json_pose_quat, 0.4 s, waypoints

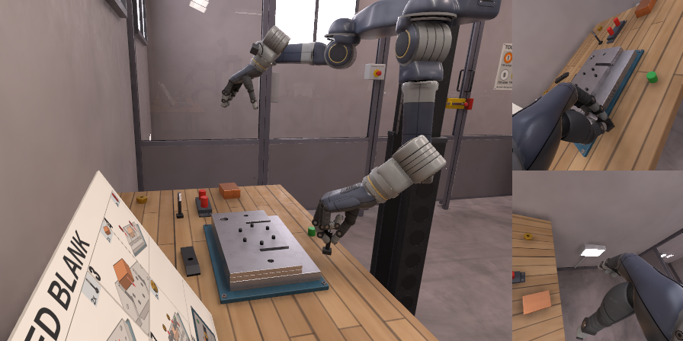R 463 -167 1119, 3 3 -100, 78 -62 1, 96, tips 15 -12 123, 21 106 124, 4 106 125, -13 107 122, -28 104 102. L 368 374 888, 11 -8 -99, -82 56 -14, 0, tips 14 -39 124, 24 -55 125, 6 -54 125, -10 -41 62, -21 -40 56. Base. Camera 692 967 1212, -24 -93 -27, -97 24 3
{"right": {"position": [0.463, -0.167, 1.119], "rotation": [0.005, -0.900, -0.435, -0.021], "gripper": 0.096, "thumb": [0.015, -0.012, 0.123], "index": [0.021, 0.106, 0.124], "middle": [0.004, 0.106, 0.125], "ring": [-0.013, 0.107, 0.122], "little": [-0.028, 0.104, 0.102]}, "left": {"position": [0.368, 0.374, 0.888], "rotation": [0.032, -0.464, 0.883, -0.062], "gripper": 0.000, "thumb": [0.014, -0.039, 0.124], "index": [0.024, -0.055, 0.125], "middle": [0.006, -0.054, 0.125], "ring": [-0.010, -0.041, 0.062], "little": [-0.021, -0.040, 0.056]}, "base": [0.000, 0.000, 0.000]}

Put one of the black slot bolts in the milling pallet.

{"left": {"position": [0.414, 0.370, 0.917], "rotation": [0.040, -0.572, 0.817, -0.057], "thumb": [0.015, -0.045, 0.123], "index": [0.023, -0.052, 0.125], "middle": [0.006, -0.052, 0.124]}}
